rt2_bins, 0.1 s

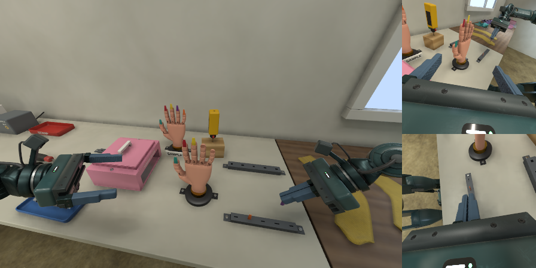R 357 -223 133, 12 70 -71, 98 -18 -1, 1. L 381 209 199, 31 -93 -22, -95 -31 0, 110. Base. Camera 119 -1 476, 85 -1 -53, -1 -100 0

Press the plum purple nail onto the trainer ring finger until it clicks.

0 131 144 138 128 128 128 255 128 128 128 128 128 128 0 128 128 128
